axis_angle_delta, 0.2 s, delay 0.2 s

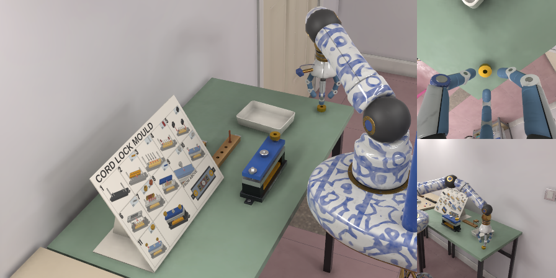R 381 -492 56, 0 0 -100, 29 -96 0, 46, tips 0 -31 146, 27 15 147, -27 16 146. Base. Camera -193 1316 1209, 41 -71 -57, -88 -46 -5

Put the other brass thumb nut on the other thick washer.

position: 0.0 0.1 -0.4; rotation: 0.55 0.52 0.65 0.1; gripper: 4.6; thumb: 0.0 0.0 0.0; index: 0.0 0.1 -0.1; middle: 0.0 0.0 0.0
base: 0.0 0.0 0.0
